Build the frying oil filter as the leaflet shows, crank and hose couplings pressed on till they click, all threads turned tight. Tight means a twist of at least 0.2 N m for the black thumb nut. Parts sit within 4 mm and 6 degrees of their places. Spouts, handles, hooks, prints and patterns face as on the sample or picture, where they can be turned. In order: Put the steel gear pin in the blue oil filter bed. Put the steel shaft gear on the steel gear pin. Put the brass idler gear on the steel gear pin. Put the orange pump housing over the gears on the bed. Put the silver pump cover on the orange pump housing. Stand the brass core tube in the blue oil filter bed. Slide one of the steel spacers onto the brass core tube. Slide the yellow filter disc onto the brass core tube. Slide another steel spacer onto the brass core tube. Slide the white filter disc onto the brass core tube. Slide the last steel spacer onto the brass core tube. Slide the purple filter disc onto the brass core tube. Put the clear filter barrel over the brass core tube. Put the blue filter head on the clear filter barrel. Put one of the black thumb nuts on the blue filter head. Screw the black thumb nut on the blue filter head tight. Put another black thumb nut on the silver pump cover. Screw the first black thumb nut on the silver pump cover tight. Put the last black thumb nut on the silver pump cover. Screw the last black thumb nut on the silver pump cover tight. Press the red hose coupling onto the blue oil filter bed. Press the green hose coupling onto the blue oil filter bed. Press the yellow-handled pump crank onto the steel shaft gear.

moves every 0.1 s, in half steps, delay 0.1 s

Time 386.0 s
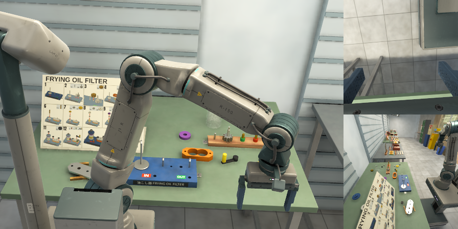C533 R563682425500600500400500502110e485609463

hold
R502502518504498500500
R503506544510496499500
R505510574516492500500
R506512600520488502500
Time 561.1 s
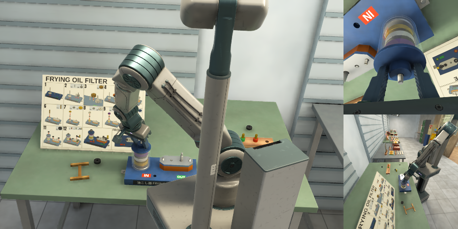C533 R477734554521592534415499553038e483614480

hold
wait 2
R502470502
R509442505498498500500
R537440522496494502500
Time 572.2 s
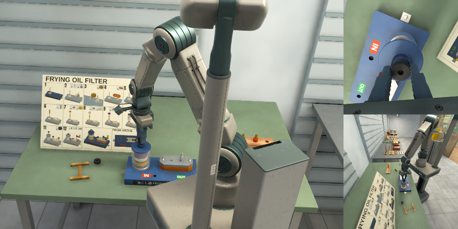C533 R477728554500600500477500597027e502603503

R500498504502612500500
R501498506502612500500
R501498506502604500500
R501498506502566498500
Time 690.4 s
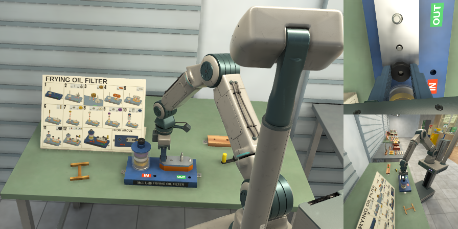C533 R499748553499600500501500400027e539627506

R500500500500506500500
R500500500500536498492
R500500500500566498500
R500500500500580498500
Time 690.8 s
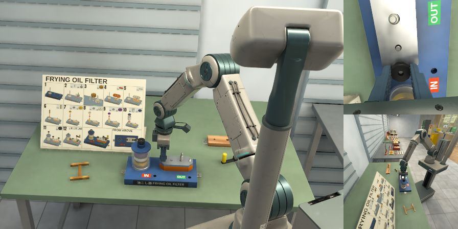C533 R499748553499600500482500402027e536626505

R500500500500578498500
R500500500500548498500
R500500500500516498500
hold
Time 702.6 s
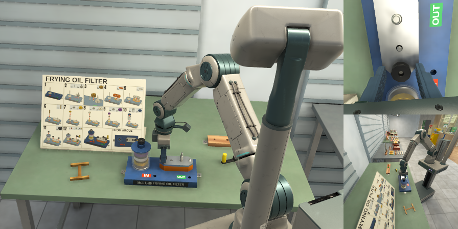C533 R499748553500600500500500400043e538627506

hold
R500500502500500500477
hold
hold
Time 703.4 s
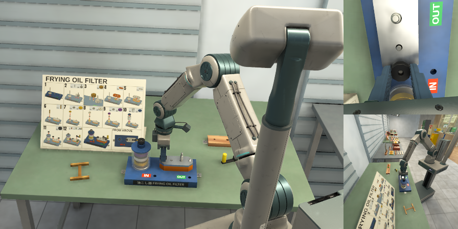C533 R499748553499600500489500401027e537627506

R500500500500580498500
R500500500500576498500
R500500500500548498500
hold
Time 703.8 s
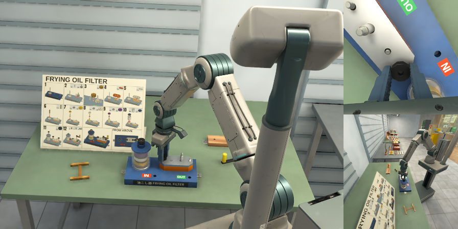C533 R499748553499600500442499419027e533626503

hold
R500500500500500498516
hold
hold
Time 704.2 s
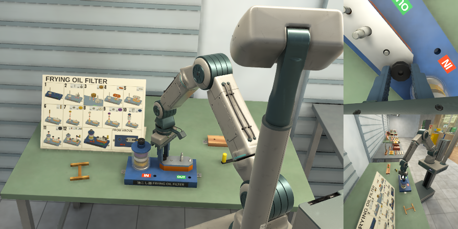C533 R499748553499600500441499419043e533626503

hold
R502500500500494500500
R502500500500464500500
R502500500500434500500
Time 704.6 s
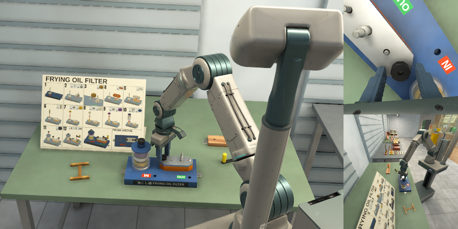C533 R499748553500600500451500413043e533626503

R500500498500420500500
R500500500500422500500
R500500500500452502500
hold
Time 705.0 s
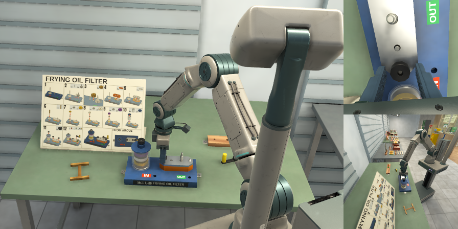C533 R499748553500600500498500400043e537627506

R500500500500498500500
hold
R500500500500500500477
hold
hold
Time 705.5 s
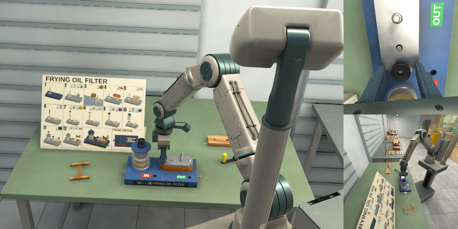C533 R499748553500600500501500400043e538627506

hold
hold
hold
R500500498498506500500
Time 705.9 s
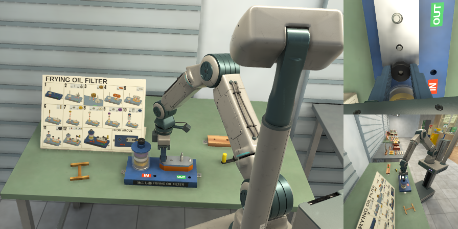C533 R499748553500600500500500400027e538627506

R500500500500536500492
R500500500500566498500
R500500500500580498500
R500498500500578498500
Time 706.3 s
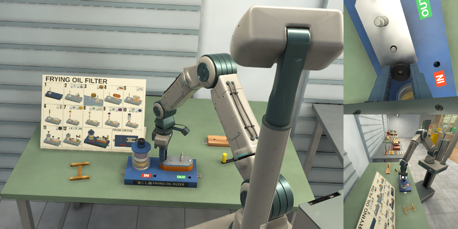C533 R499748553500600500467500405027e536626505

R500498500500548498500
hold
hold
R500498500500500500500
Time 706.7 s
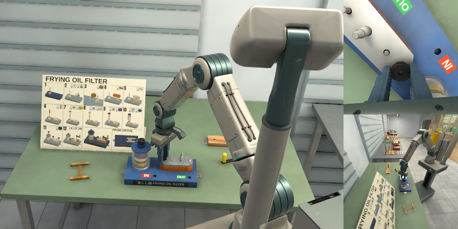C533 R499748553500600500441500419027e532626503

hold
R500498500498500500516
hold
hold
R502500500500500500500
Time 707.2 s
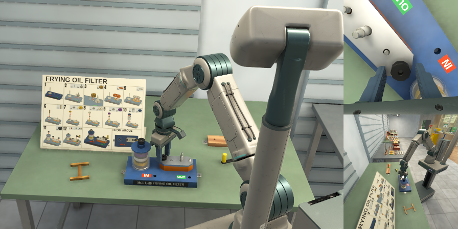C533 R499748553500600500441500419043e533626503

R502502498500482500500
R500500498500448500500
R500500500498424500500
R500500500498418500500
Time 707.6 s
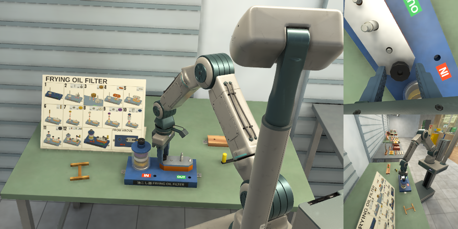C533 R499748553500600500471500404043e536626505

R500500500500436500500
R500500500500470500500
hold
R500502500500500500500
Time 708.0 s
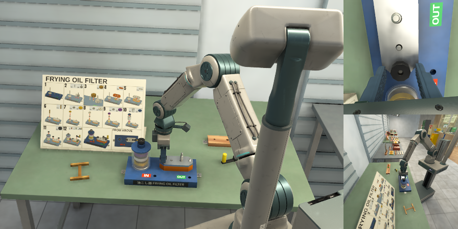C533 R499748553500600500500500400043e538627506

hold
R500500500500500500477
hold
hold
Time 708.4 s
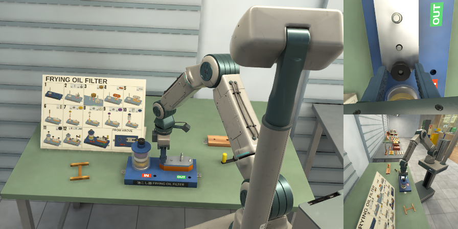C533 R499748553500600500500500400028e538627506

hold
R502500500500520500500
R502500500500552500492
R502500500502574500500
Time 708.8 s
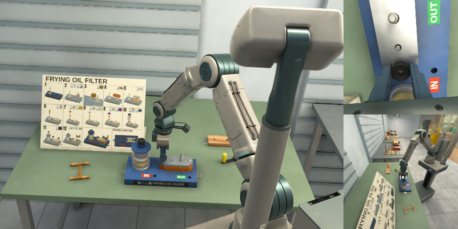C533 R499748553500600500489500401027e538627506

R502500500502582500500
R500500500502566500500
R500500500502532500500
hold
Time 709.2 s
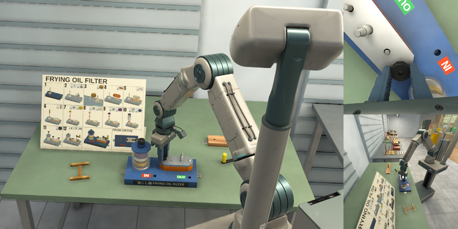C533 R499748553499600499441499419027e533626503

hold
R502500500502500498516
hold
hold
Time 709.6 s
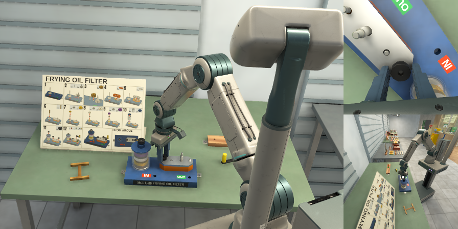C533 R499748553500600499441499419043e533626503

hold
R500498500500494500500
R500500500500466500500
R500500500500434502500
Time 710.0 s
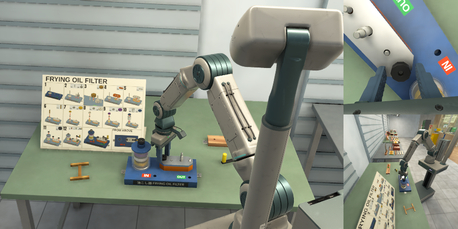C533 R499748553500600500445500416043e533626503

R500500500500420502500
R500500500500422500500
R500500500500452500500
R500500500500484500500
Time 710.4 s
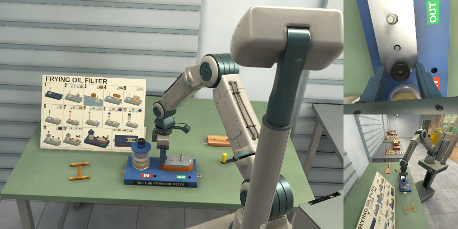C533 R499748553500600500499500400043e539627506

hold
R500500500
R500500500500500500477
hold
hold
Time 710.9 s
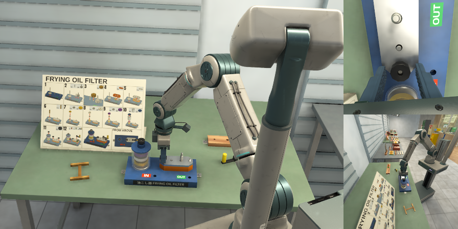C533 R499748553500600500501500400029e539627506

hold
R500500500498506500500
R500500500500536500492
R500500500500566500500
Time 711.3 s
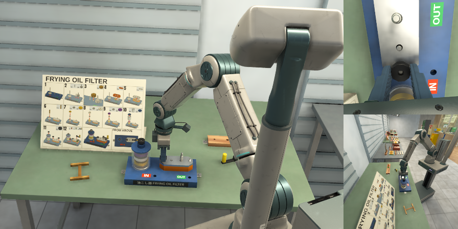C533 R499748553500600500495500400027e538627506

R500500500500580500500
R500500500500578500500
R500500500500548500500
R500500500500516500500
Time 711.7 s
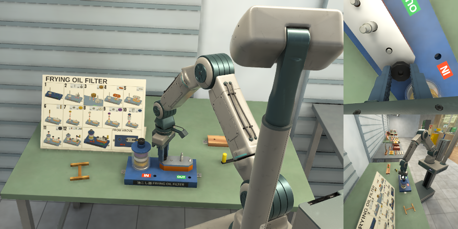C533 R499748553499600500444500417027e533626503

hold
hold
R500500500500500500516
hold
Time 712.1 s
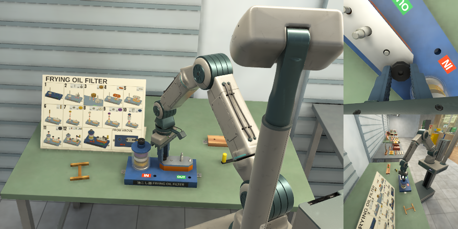C533 R499748553499600500441500419029e533626503

hold
hold
R500498500500480500500
R500500500500448500500
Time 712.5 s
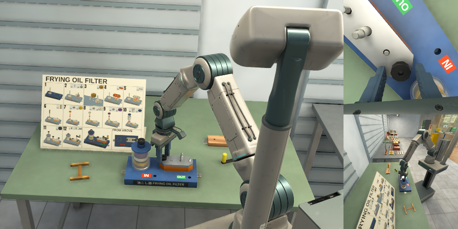C533 R499748553500600500446500416043e533626503

R502500500500426500500
R502500500500418500500
R500500500500436500500
R500500500500470500500
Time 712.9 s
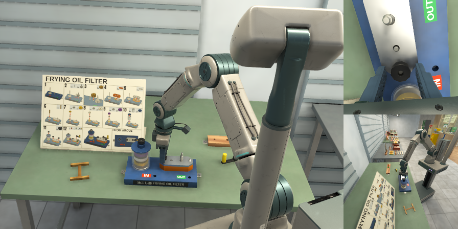C533 R499748553500600500493500400043e537627505

R500500500500492500500
hold
hold
R500500500500502500477
hold
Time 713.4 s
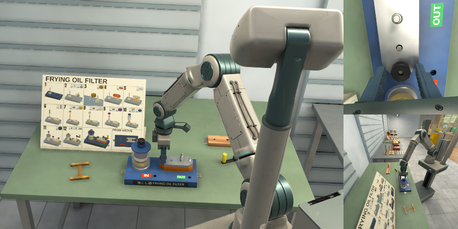C533 R499748553500600500500500400043e539627506

hold
hold
R500500500500518500500
R500500500500552500492
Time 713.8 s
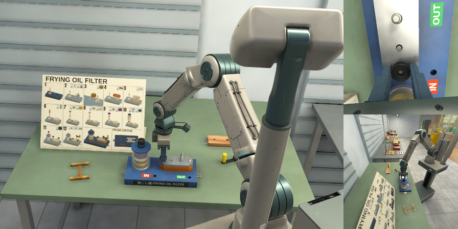C533 R499748553500600500498500400027e538627506

R500500500500574500500
R500500500500582500500
R500500500500564500500
R500500500500530500500
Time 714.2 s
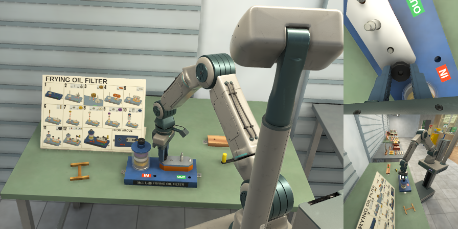C533 R499748553500600500453500412027e534626504

hold
hold
R500500500500500500516
hold
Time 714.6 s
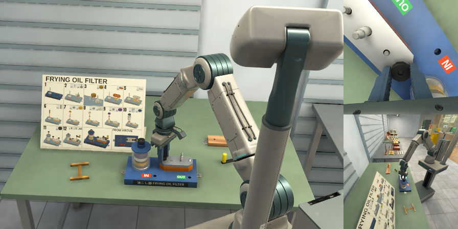C533 R499748553500600500441499419028e533626503

hold
hold
R500500500500494500500
R500500500500466500500
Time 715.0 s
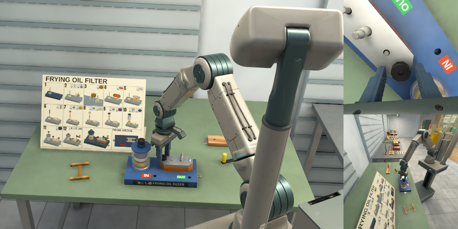C533 R499748553500600500443499418043e533626503

R500500500500434500500
R502500500500420500500
R502500500500422500500
R500500500500452500500
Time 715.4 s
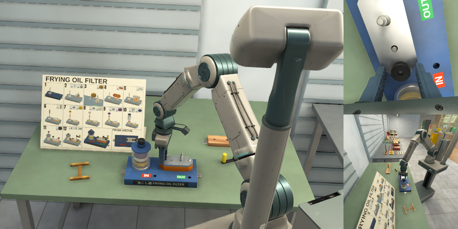C533 R499748553500600500493500400043e538627506

R500500500500484500500
hold
hold
R500500500500500500477
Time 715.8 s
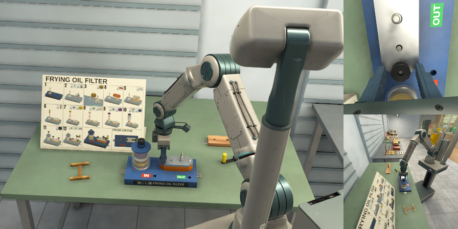C533 R499748553500600500500500400043e539627506

hold
hold
hold
R500500498500520500492
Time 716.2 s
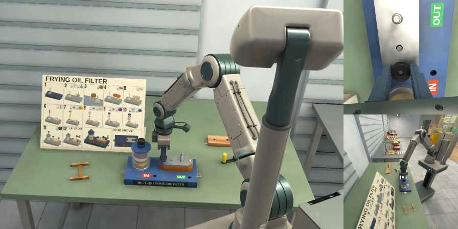C533 R499748553500600500500500400027e539627506

R500500500500552500500
R500500500500576500500
R500500500500582500500
R500498500500564500500
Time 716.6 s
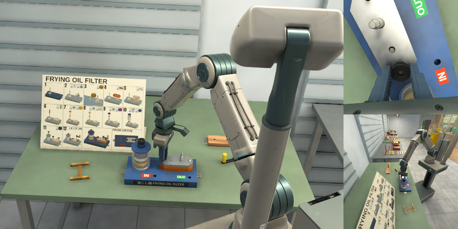C533 R499748553500600500453500412027e534626504

R500498500500530500500
hold
hold
hold
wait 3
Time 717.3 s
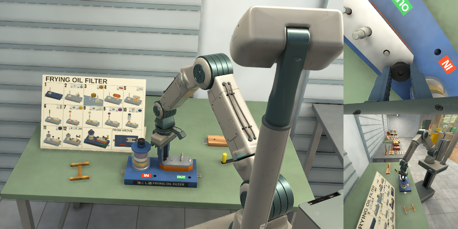C533 R499748553500600500442499419027e533626503

hold
R500496500500500500516
hold
hold
hold
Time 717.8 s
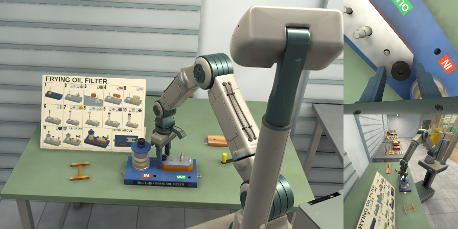C533 R499748553500600500441500419043e533626503

R500502500500482500500
R500502498500448500500
R502500500500424500500e517502510
R502500500500418500500
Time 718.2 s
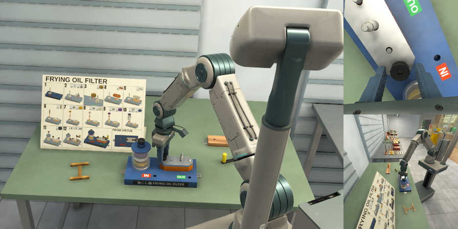C533 R499748553500600500472500404043e536626504

R500500500500436500500
R500500500500470500500
hold
hold
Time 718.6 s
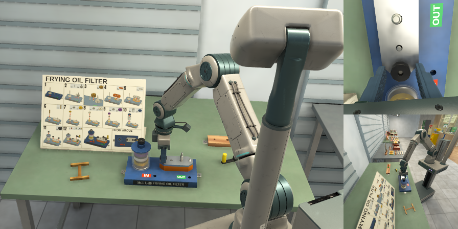C533 R499748553500600500500500400043e538627506

hold
hold
hold
R500502500
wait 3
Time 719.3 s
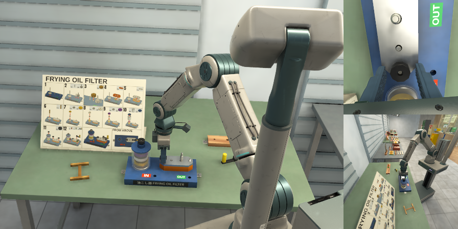C533 R499748553500600500500500400043e538627506

R500500500500500500477
hold
hold
hold
R500500500500518500492
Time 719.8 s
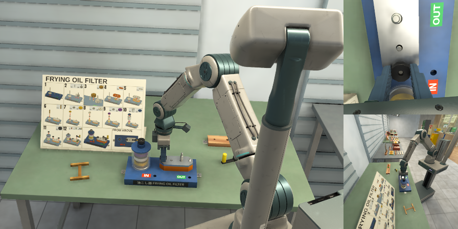C533 R499748553500600500500500400027e538627506

R500500500500552500500
R500500500500574500500
R500500500500582500500
R500498500500564500500
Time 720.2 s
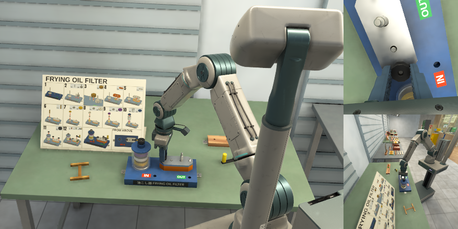C533 R499748553500600500467500406027e535626504

R500498500500530500500
hold
R500498500500500500500
hold
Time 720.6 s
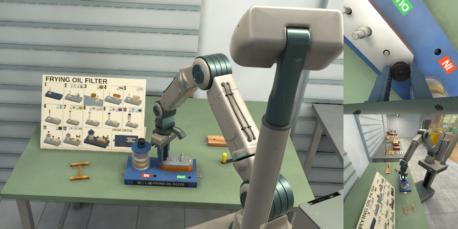C533 R499748553500600500441500419027e532626503

R500498500500500500516
hold
hold
R502500500
R502500500500482500500
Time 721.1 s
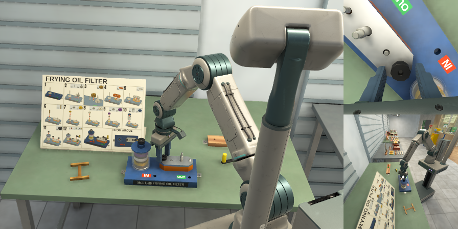C533 R499748553500600500441500419043e532626503

R500500500500448500500
R500500500500424500500
R500502500500418500500
R500502500498436500500
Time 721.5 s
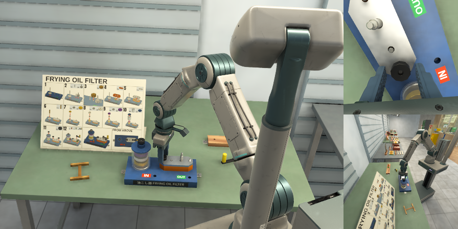C533 R499748553500600500479500402043e537627505

R500500500498470500500
R500500500500492500500
hold
hold
